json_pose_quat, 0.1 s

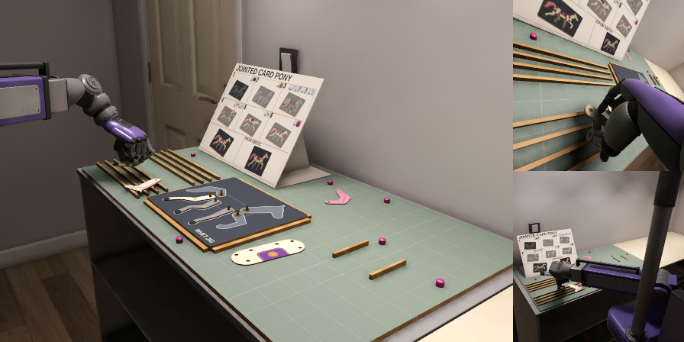R 528 318 45, 1 -2 -100, 84 -54 2, 0, tips 18 34 104, 19 60 104, 7 32 74, -8 28 67, -17 31 59. Base. Camera 326 -932 452, 38 86 -33, 91 -41 0
{"arm": {"position": [0.528, 0.318, 0.045], "rotation": [0.013, 0.878, 0.479, 0.001], "gripper": 0.000, "thumb": [0.018, 0.034, 0.104], "index": [0.019, 0.060, 0.104], "middle": [0.007, 0.032, 0.074], "ring": [-0.008, 0.028, 0.067], "little": [-0.017, 0.031, 0.059]}, "base": [0.000, 0.000, 0.000]}

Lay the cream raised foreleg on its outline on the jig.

{"arm": {"position": [0.555, 0.266, 0.058], "rotation": [0.024, 0.863, 0.505, -0.013], "thumb": [0.018, 0.036, 0.102], "index": [0.020, 0.056, 0.102], "middle": [0.007, 0.032, 0.072], "ring": [-0.008, 0.028, 0.066], "little": [-0.016, 0.031, 0.059]}}
